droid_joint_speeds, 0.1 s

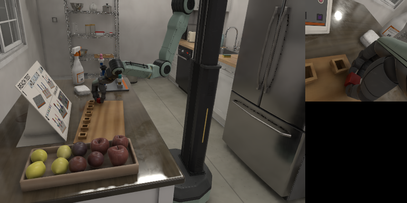R joints -28 16 89 -41 -97 75, 609 128 949, 5 -6 -100, 57 -82 7, 24, tips 20 31 149, 31 73 150, 8 75 150, -13 49 79. Torso joints 780. Base. Camera 609 1398 1462, -23 -89 -39, -97 23 4

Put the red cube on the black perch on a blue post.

[0.00, 0.00, 0.00, 0.00, 0.00, 0.00, 0.94, 0.001, 0.044, -0.011, -0.001, -0.023, 0.000, 0.000, -0.021, -0.001, 0.000, 0.000, -0.020, 0.000, 0.000, 0.000, 0.00]
